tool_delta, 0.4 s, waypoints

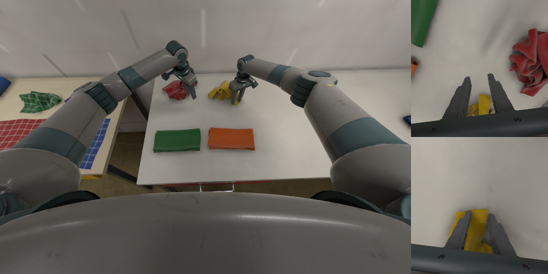R 196 708 631, 0 100 0, -88 0 -47, 36. L -79 604 588, 14 98 12, -65 0 76, 36. Base. Head 0 62. Camera 1547, 0 89 47, 100 0 0

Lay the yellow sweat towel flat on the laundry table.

R500501505500500500497 L500500500
